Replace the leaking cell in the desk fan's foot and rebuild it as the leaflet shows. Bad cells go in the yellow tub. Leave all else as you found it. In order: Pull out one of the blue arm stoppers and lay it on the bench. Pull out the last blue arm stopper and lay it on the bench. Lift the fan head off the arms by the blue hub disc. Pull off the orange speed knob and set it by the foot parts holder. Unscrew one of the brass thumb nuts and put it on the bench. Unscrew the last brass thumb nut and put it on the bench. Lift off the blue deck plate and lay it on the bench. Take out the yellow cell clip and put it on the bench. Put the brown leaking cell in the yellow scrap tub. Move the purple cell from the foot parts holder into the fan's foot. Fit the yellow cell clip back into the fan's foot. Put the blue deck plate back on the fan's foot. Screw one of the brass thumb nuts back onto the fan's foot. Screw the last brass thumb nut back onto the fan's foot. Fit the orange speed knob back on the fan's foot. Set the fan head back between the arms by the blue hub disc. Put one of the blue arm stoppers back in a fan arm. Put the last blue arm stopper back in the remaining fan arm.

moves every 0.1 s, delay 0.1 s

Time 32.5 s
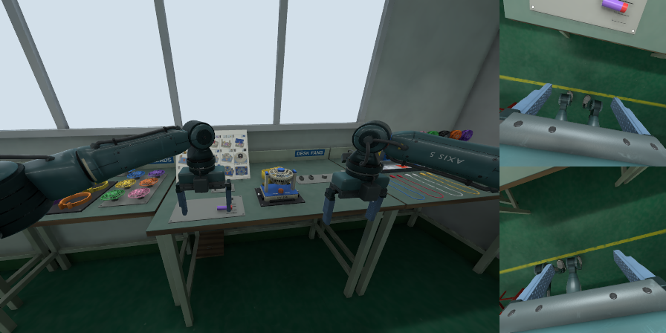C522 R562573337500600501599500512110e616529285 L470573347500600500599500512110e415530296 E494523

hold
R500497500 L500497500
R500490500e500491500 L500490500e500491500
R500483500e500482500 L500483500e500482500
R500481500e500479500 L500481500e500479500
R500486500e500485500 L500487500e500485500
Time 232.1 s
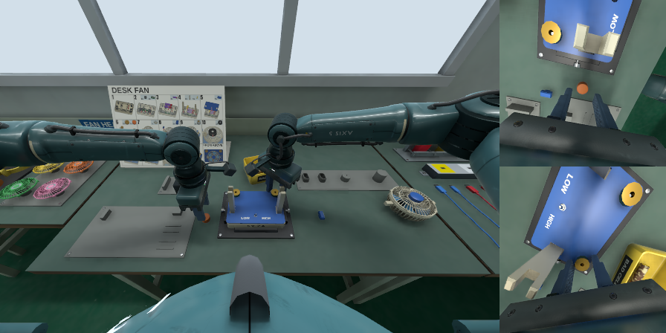C542 R518601332500600500422500563033e587529306 L468600316500600500500500400039e396532296 E500542

R500500500499444500500
R500501500499443500500
R500500500500442500500
R500500500500443500500
R500500500499443500500e500500500 L500501500
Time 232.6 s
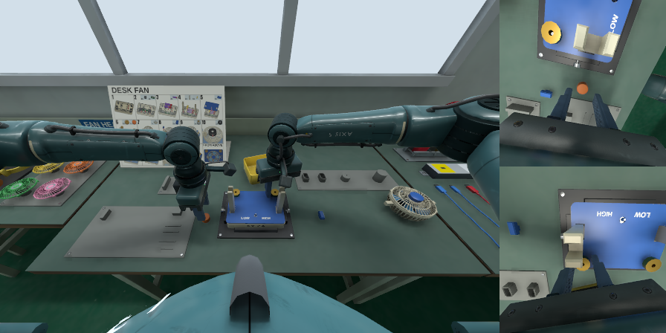C542 R518601332500600500406500465033e587530306 L468600316500600500500500400039e396532296 E500542

R500500500499443500500 L500507500
R500500500499443501500 L499513500
R500500500499443501500 L499517500
R500500500500443500500 L500519500
R500500500500443500500e500500500 L500516500
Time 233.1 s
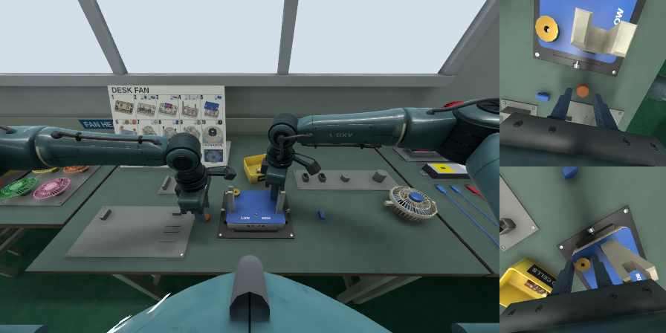C542 R518601332500600500482500402033e587531306 L467604316500600500500500400039e396534297 E500542

R500500500499443500500 L500511500
R500500500499443500500 L500506500500499500500
R500500500499443500500 L500503500500499500473
R500500500499442500500
R500500500499443501500e500500500 L500501500
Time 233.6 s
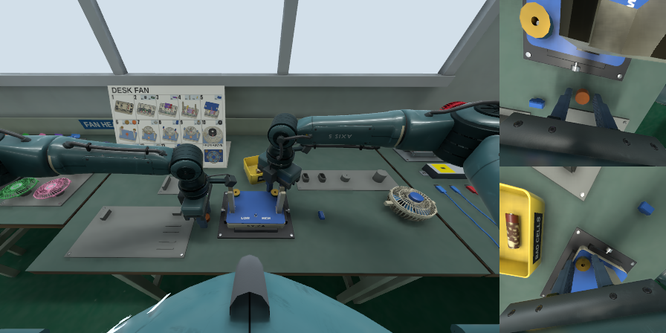C542 R518601332501600500576500435033e587533306 L467610316500600500501500400035e397537297 E500542

R500500500499443501500
R500500500500443500500
R500500500500443500500
R500500500499444500500
R500500500499443500500
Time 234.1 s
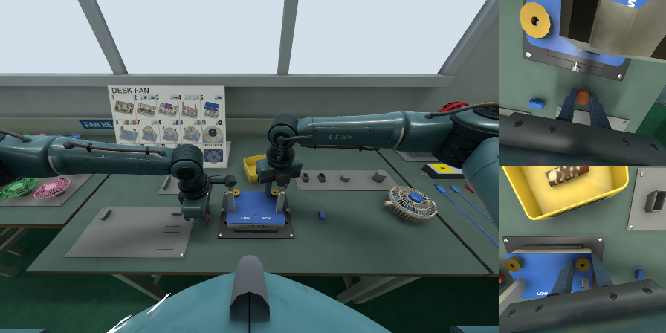C542 R518601332500600500595500532033e588534306 L467610316500600500501500400024e397537297 E500542

R500500500500446500500e500499500
R500500500500466500500
R500500500500487500500
hold
hold
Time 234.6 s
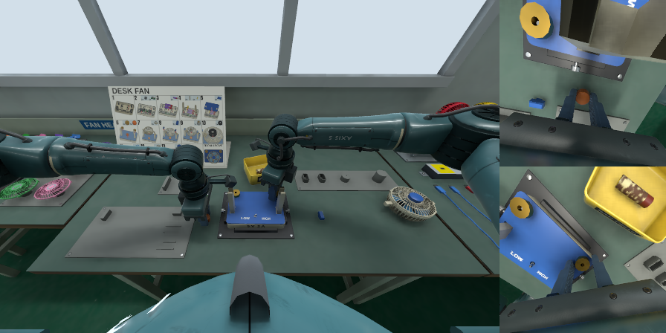C542 R518601332500600500550500587033e588534306 L467610316500600500501500400024e397537297 E500542

R500500501500523500483
R500500501500546500500
R500500500500556500500
R500500501501556500500e499496500
R500500501501556499500
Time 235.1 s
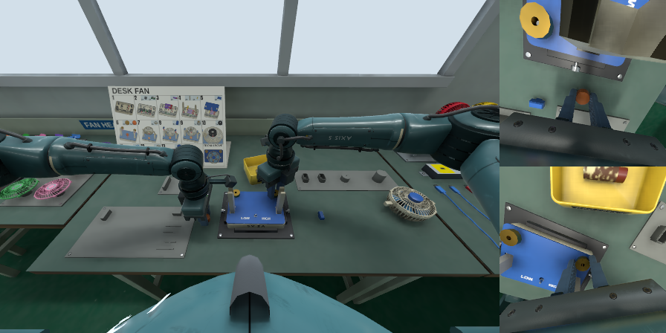C542 R518601332500600500586500551025e588534306 L467610316500600500501500400024e397537297 E500542

R500500501501556499500
R500500501501557499500
R500500501501556499500
R500500501501556499500
R500500501501556499500e499495500
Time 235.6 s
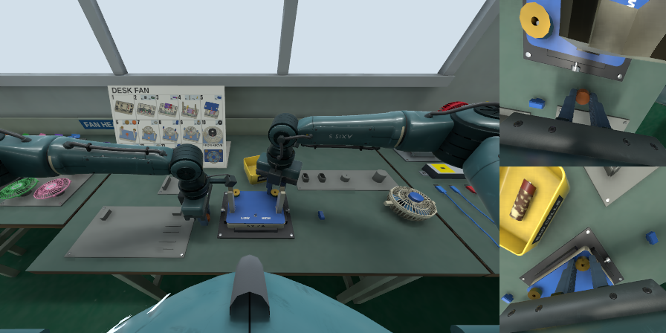C542 R518601332500600500588500453025e588533306 L467610316500600500501500400024e397537297 E500542

R500500501501556499500
R500500501501557499500
R500500501501556499500
R500500501501557499500
R500500501501556500500
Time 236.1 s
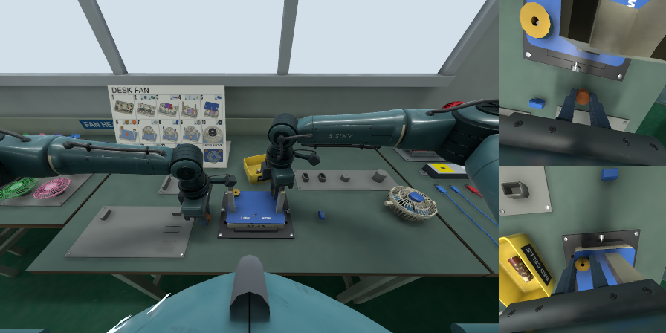C542 R518601332500600500505500400024e587532306 L467610316500600500501500400024e397537297 E500542

R500500501501556500500e499495500
R500500501501556499500
R500500501501556499500
R500500501502556499500
R500500501502556499500
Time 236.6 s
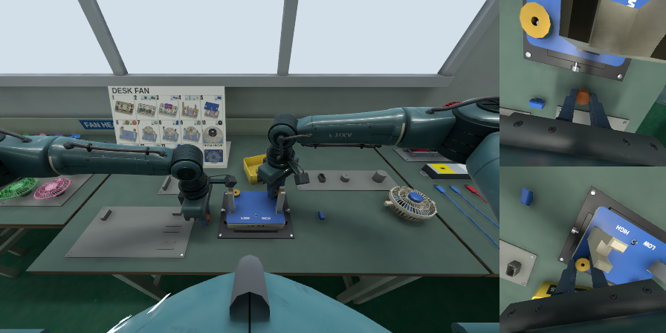C542 R518601331500600499418499443024e587531306 L467610316500600500501500400024e397537297 E500542

R500500501501557499500e498495500
R500500501501553499500
R500500501501534499500
hold
hold
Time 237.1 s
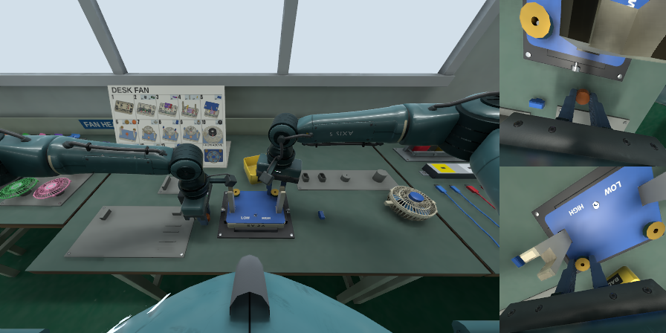C542 R518601332500600500404500528024e587529306 L467609316500600500501500400024e397537297 E500542

R499500500500500500490
R499500500500504500500
R499500500500523500500
R499500499500540500500
R499500499500532500500
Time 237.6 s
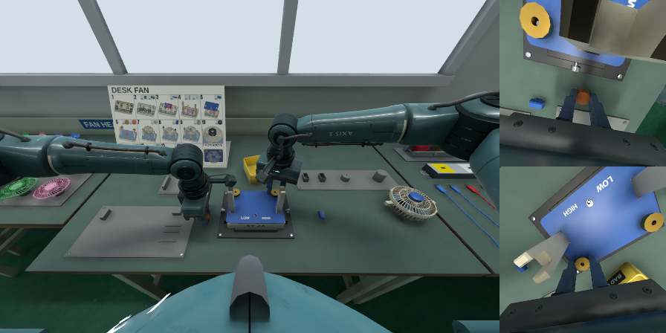C542 R518601332500600500409500542023e587529306 L467610316500600500501500400024e396537297 E500542

R499500500500514500500
hold
hold
R499500500500502500516
hold
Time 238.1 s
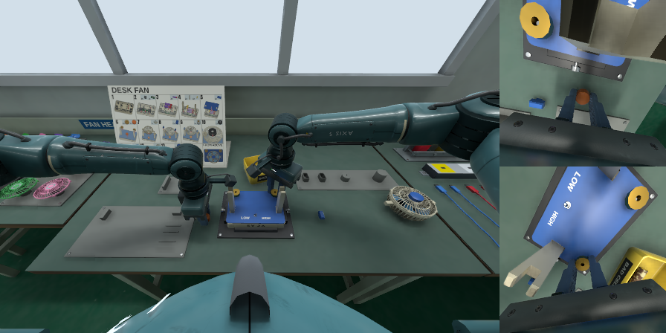C542 R518601332500600500424500565023e587529306 L467610316500600500501500400024e396537297 E500542

R499500500500501500500
hold
R500499500500500500507
R500492500
R501486500500499500500 L500499500
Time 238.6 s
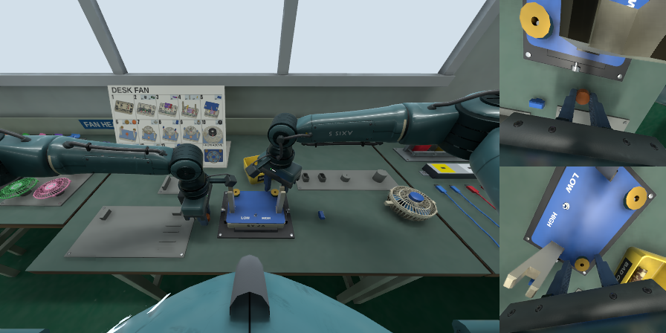C542 R518601332500600500425500566046e586528306 L467610316500600500501500400024e397537297 E500542

R502487500500493500500 L500492500
R504492499500486500500 L500482501
R508494499500482500500 L501466501
R512494499500481500500 L504454500e500475498
R517494499499481500500 L509447499e505471500
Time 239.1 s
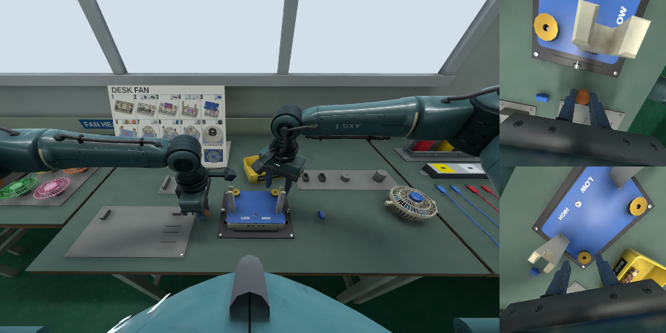C542 R519595331500600500415500552046e589526305 L468602316500600500501500400024e396534296 E500542

R521494499499481500500 L515447499e511473503
R526494499500481500500 L525453498e521476509
R530493498500481500500 L536460498e531478514
R535493497500481500500 L547476497e541482518
R539493497500481500500 L552492496
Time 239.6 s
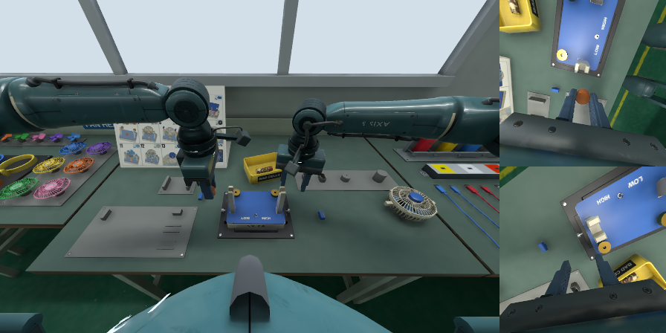C542 R531592331500600500402500520046e599526299 L478577315500600500501500400024e405520300 E500542

R544493498500481500500 L552507496
R546493497499481500500e530500472 L547519497
R544494497499481500500e527501472 L533528498
R539494497499481500500e522502475 L519530498
R534495498500481500500e518504478 L507525499
